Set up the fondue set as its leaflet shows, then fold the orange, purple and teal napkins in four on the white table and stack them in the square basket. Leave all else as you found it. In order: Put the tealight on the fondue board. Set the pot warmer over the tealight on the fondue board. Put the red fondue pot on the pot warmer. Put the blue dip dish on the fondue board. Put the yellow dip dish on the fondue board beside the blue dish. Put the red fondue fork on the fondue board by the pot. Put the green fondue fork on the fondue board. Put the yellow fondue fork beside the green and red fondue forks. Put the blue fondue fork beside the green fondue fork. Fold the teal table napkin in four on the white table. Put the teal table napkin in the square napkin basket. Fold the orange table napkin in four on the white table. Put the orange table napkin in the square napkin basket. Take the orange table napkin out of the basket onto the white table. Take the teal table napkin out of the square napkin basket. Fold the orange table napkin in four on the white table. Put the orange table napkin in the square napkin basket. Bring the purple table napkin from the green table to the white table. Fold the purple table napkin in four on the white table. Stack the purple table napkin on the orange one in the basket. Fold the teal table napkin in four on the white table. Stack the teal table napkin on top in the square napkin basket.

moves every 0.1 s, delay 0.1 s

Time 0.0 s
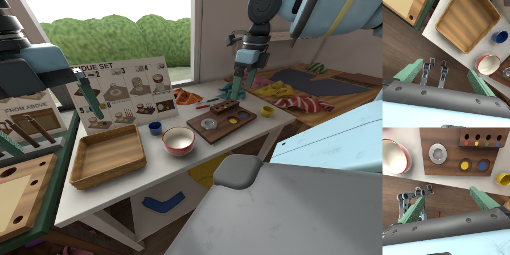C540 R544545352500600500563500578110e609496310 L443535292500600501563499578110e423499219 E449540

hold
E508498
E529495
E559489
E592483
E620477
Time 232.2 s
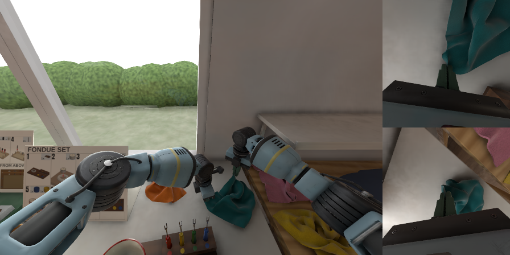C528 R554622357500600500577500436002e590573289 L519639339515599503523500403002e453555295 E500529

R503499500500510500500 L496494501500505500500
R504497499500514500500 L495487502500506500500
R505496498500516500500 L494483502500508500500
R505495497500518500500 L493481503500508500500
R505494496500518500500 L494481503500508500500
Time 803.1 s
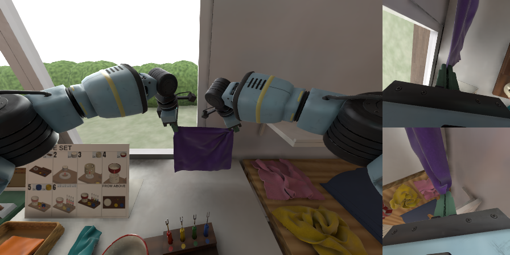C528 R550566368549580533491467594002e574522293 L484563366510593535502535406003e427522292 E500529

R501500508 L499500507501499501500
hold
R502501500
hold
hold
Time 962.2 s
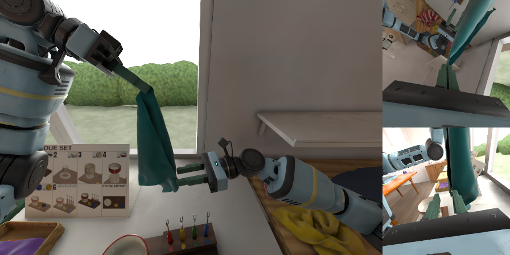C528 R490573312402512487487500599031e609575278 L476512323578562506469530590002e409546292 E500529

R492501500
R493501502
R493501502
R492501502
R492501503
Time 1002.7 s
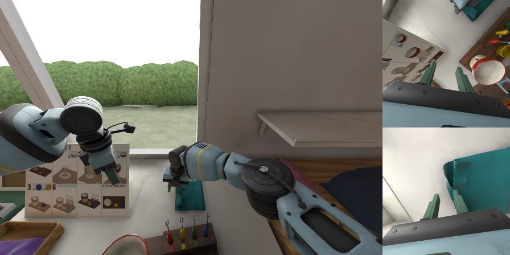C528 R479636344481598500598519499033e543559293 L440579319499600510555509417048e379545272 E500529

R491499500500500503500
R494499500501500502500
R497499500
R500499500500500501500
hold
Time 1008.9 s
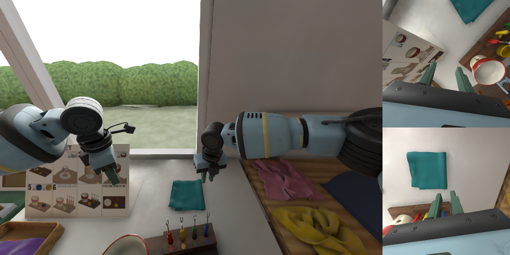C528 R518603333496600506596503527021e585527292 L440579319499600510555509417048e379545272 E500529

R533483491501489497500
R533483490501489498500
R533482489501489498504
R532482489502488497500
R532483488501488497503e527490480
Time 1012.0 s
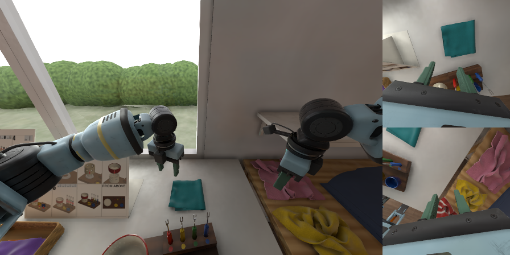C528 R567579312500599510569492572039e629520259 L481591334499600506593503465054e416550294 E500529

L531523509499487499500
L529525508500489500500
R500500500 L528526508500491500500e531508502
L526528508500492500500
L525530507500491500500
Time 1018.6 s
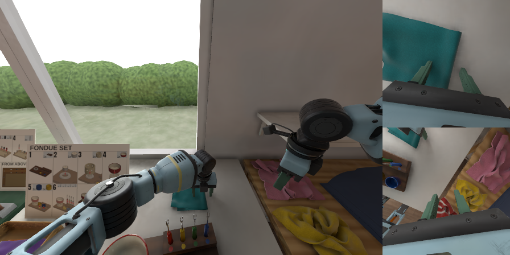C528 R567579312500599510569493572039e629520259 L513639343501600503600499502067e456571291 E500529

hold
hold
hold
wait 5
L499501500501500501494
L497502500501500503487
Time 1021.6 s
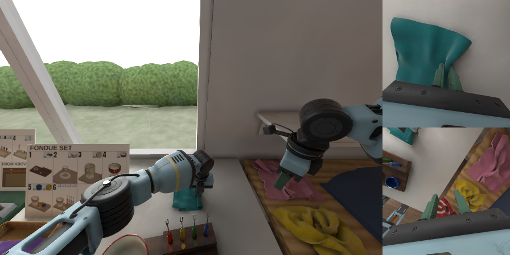C528 R567579312500599510569493572039e629520260 L508639343495600503600505502012e454571292 E500529

L497504500500500500494
L498504500500500500494
hold
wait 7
L497496500
L496488501
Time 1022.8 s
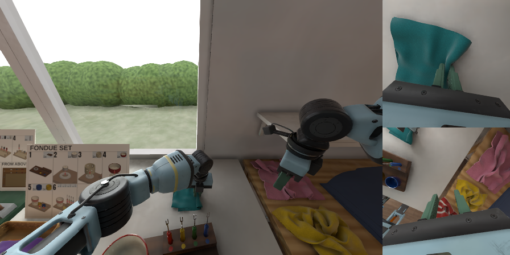C528 R567579312500599510569492572039e629520260 L508639343495600503600505502011e452572292 E500529

L496479501500500500495
L496474500500500500495e491484506
L496471499500500500495
L495471499
L495472499499500499500
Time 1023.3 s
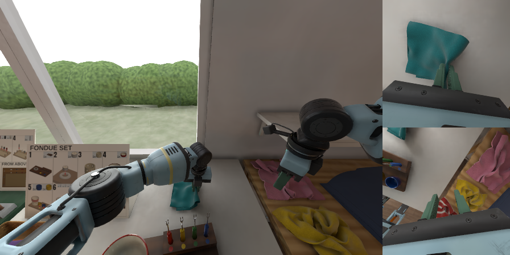C528 R567579312500599510569492572039e629520259 L506630343495600504600505502010e447566294 E500529

L493472499
L493472499
L492473498500500499500
L491473497
L490474496
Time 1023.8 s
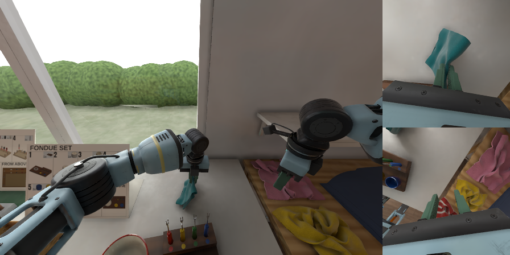C528 R567579312500599510569493572039e629520259 L502613342497600503600503502010e441559296 E500529

L489474496500500499500e484487501
L488475495e483486501
L486475495
L485477494499500499500
L484477494
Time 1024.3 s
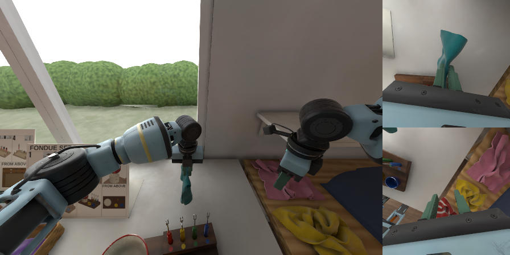C528 R567579312500599510569493572039e629520259 L496599340498600504600502502010e432553297 E500529

L484479493
L487484494
L492489496
L496495498
hold
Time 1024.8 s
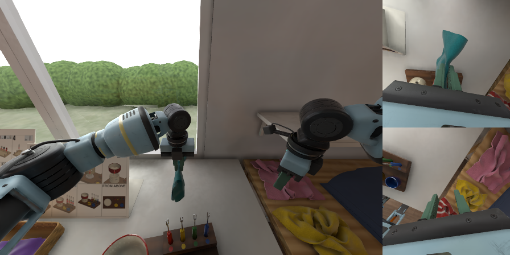C528 R567579312500599510569492572039e629520259 L489589337499600503600501502010e424549296 E500529

hold
hold
L500500500500500499500
hold
hold
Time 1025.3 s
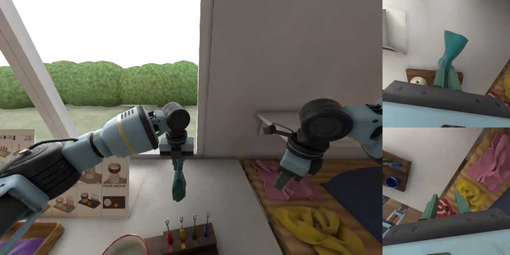C528 R567579312500599510569493572039e629520259 L488589336500600503600500502010e424549296 E500529

hold
hold
hold
hold
hold
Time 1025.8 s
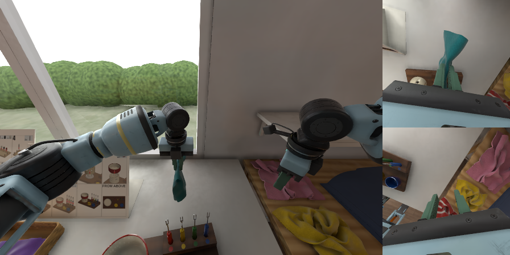C528 R567579312500599510569492572039e629520259 L488589336500600503600500502010e424549296 E500529

hold
hold
hold
hold
hold
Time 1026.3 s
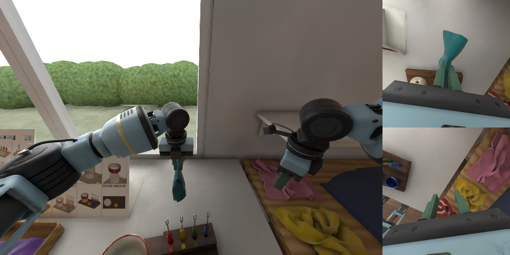C528 R567579312500599510569492572039e629520259 L488589337500600503600500502010e424549296 E500529

hold
hold
hold
L494495497
L486489494
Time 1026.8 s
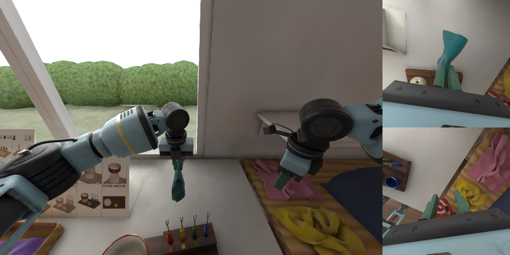C528 R567579312500599510569492572039e629520259 L488589337500600503600500502010e424549296 E500529

L479484491e478488495
L475482488e474480493
L473481486e471482491
L473483486e472489490
L471486486e472485488
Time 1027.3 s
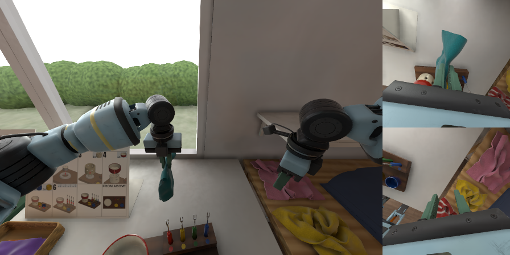C528 R567579312500599510569493572039e629520260 L477581331500600504600500502010e412543293 E500529

L470487485e471484486
L469492484499500501500e471492485
L469495484e472500485
L469496484e472499483
L469498484499500501500
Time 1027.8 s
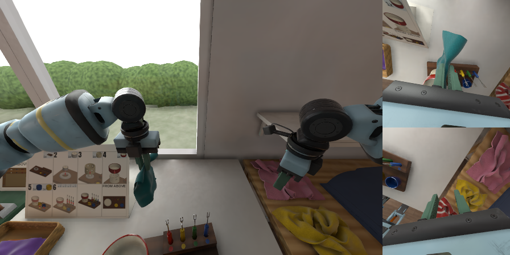C528 R567579312500599510569492572039e629520259 L461575323500600503600500502010e396538285 E500529

L469497484
L469499483499500501500
L468499483
L468499483500500502500
L468499484
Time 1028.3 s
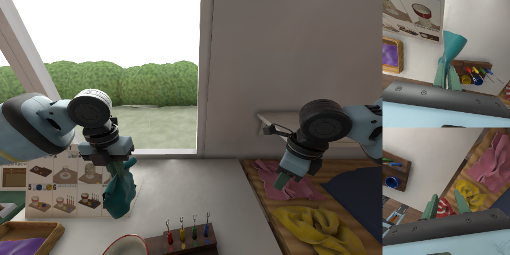C528 R567579312500599510569493572039e629520260 L444574314499600502600501502010e381539274 E500529

L468499485499500501500
L468500485499500501500
L467501485499500501500
L467502486499500501500
L467502487499500501500
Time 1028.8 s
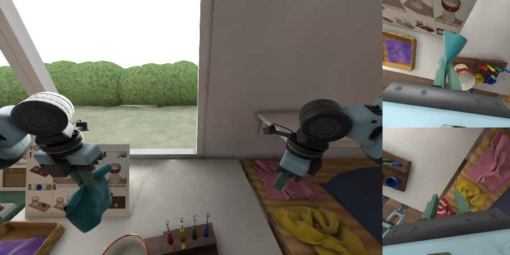C528 R567579312500599510569493572039e629520260 L427574306497600502600503502010e370541261 E500529

L467503488499500502500
L467503488
L467504488
L467504488500500501500
L467505489500500502500
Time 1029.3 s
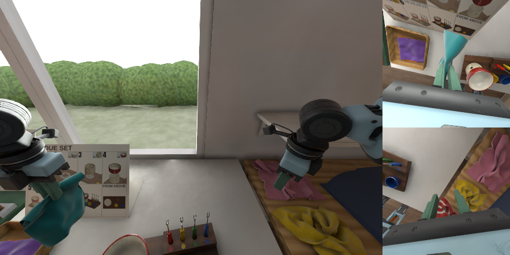C528 R567579312500599510569493572039e629520260 L409576299495600501600505502010e361543245 E500529

L467505489499500502500
L466505489
L466504490
L466504490500500501500
L467505490500500502500
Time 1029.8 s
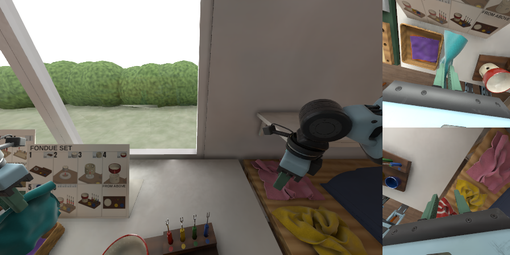C528 R567579312500599510569493572039e629520260 L393578293493600500600507501010e356545229 E500529

L467505490
L466505491499499501500
L465505492
L466505493500500502500
L466505493
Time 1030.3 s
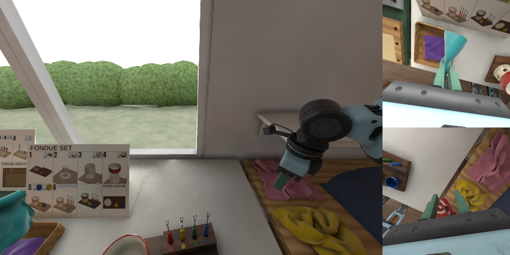C528 R567579312500599510569493572039e629520260 L373581288491600499600509502010e355545217 E500529

L466505493e499502486
L466506494500500501500e500503488
L465506495e500502490
L465506495500500501500e500501492
L467506495500500502500
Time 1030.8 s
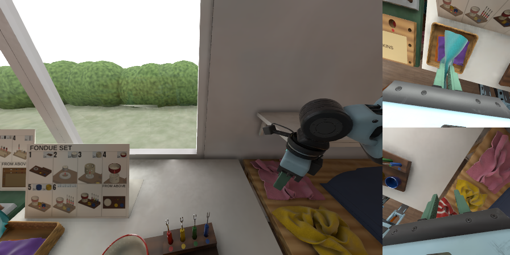C528 R567579312500599510569492572039e629520259 L354584284489599499599511502010e355546209 E500529

L474505496
L483503498
L492501500
L498500500
L500500500
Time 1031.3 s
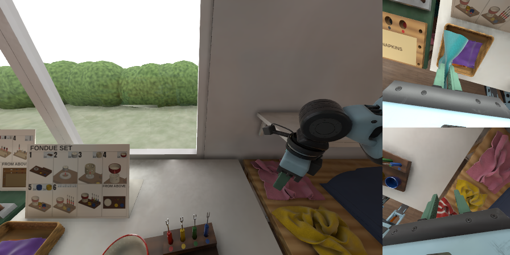C528 R567579312500599510569493572039e629520260 L342587282488599499599512502010e355546207 E500529

hold
hold
hold
hold
hold
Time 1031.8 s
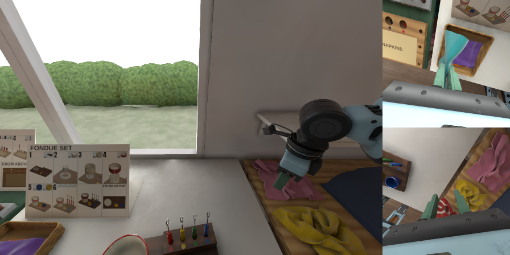C528 R567579312500599510569493572039e629520260 L342587282488599499599512502010e355546207 E500529

hold
hold
hold
hold
hold
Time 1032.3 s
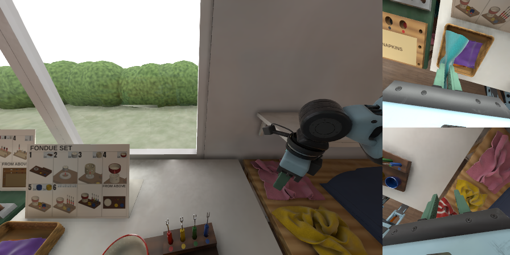C528 R567579312500599510569492572039e629520260 L342587282488599499599512502010e355546207 E500529

hold
hold
hold
L499500500
L494500500
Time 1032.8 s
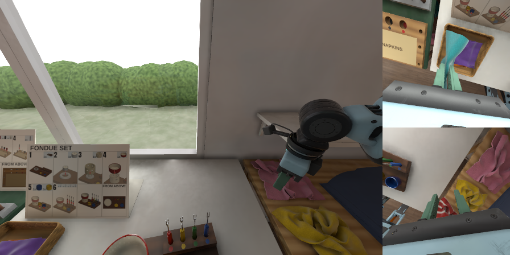C528 R567579312500599510569492572039e629520260 L342587282488599499599512502010e355546207 E500529

L488501501500500501500
L482503501
L478505501500500502500
L477507501500500503500
L478508501
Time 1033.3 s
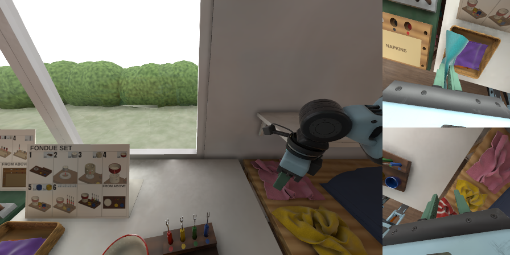C528 R567579312500599510569493572039e629520260 L335588283486599499599514502010e355546208 E500529

L478511500500500503500
L480514500500500503500
L483517500500500503500
L486518500
L492521500500500502500
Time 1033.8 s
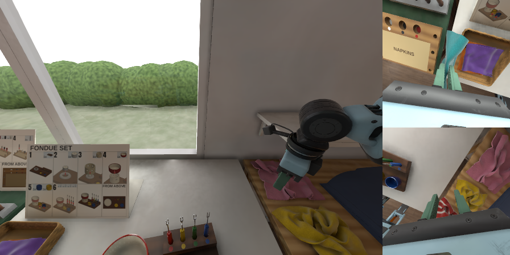C528 R567579312500599510569493572039e629520260 L324594283482598499598518502010e355546210 E500529

L497522500500500502500
L501523500500500502500
L504523499500500502500
L510519499500500502500
L516514499501500503500
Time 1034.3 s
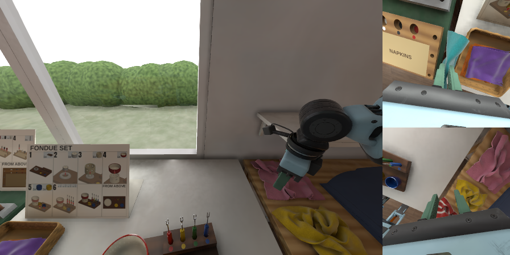C528 R567579312500599510569493572039e629520260 L322606283478598499598522502010e355546210 E500529

L519511500
L521509500500500502500
L521509500499500502500
L521511500500500502500
L520512500500500502500e499504500
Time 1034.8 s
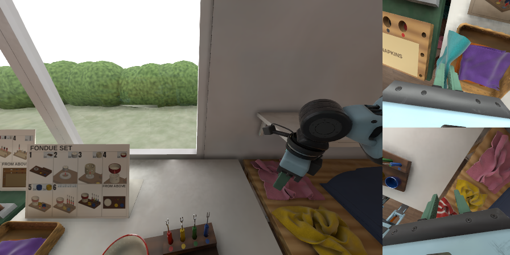C528 R567579312500599510569492572039e629520260 L332613283474596499596526502010e355546208 E500529

L520512499500500502500
L520512500
L520512500500500501500
L520512500
L519512500
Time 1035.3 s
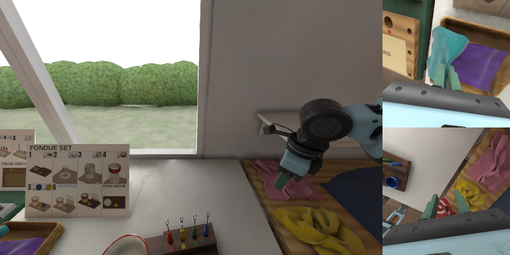C528 R567579312500599510569492572039e629520259 L343619283471596499596529502010e355547209 E500529

L515510500
L510507500
L505503500
hold
L500500500
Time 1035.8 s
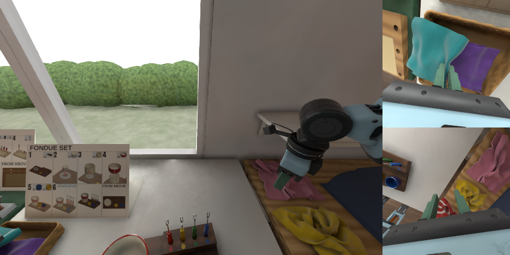C528 R567579312500599510569492572039e629520259 L350623283471596499596529502010e355547211 E500529

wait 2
L503502500
L506504500
L510506500
L512507500
L513507499
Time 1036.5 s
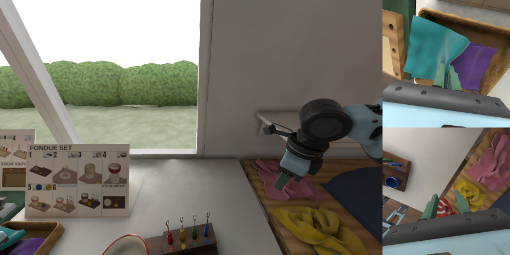C528 R567579312500599510569493572039e629520259 L352625283471596499596529502010e355547212 E500529

L513507499
L514507500500500499500
L514507501
L514506500500500498500
L513506500500500497500
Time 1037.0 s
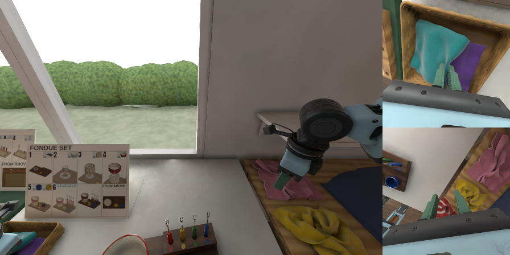C528 R567579312500599510569493572039e629520259 L360629283471596499596529502010e355548215 E500529

L511505500500500497500
L507503500500500498500
L504501500
hold
L500500500
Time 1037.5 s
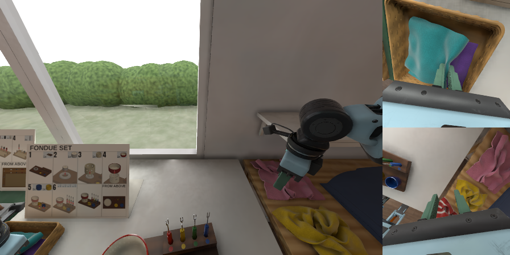C528 R567579312500599510569492572039e629520259 L365631283475597499597525502010e355549216 E500529

hold
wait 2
L501501500500500500510
L503501500500500500521
L506499500
L509495500500500500503
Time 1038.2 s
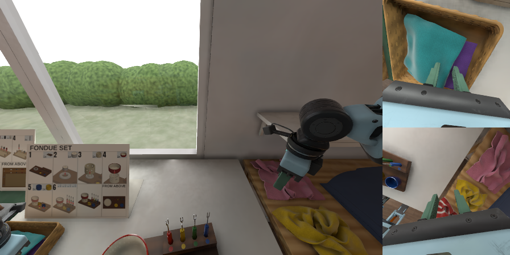C528 R567579312500599510569492572039e629520259 L365631283475597499597525502031e355549216 E500529

L510491500
L508488500500500499500
L507488499500500498500
L506488499500500497500
L505487500500500497500
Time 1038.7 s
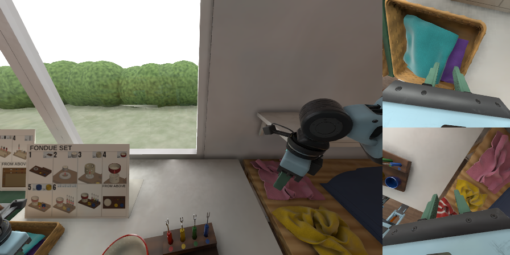C528 R567579312500599510569493572039e629520259 L370626283477597499597523502034e355548216 E500529

L504486501499500496504
L502486501499500495500
L500487500500500495500
L498490499
L498493500500500498500
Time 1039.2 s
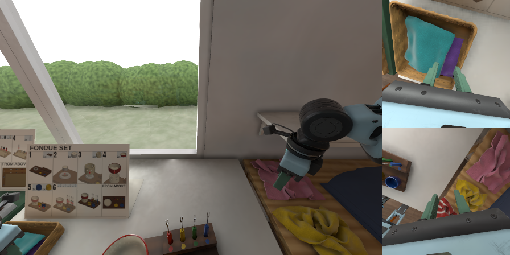C528 R567579312500599510569493572039e629520259 L371619283484599499599516502038e355547213 E500529

hold
hold
hold
L496495499500500498505
L492490497500500496514
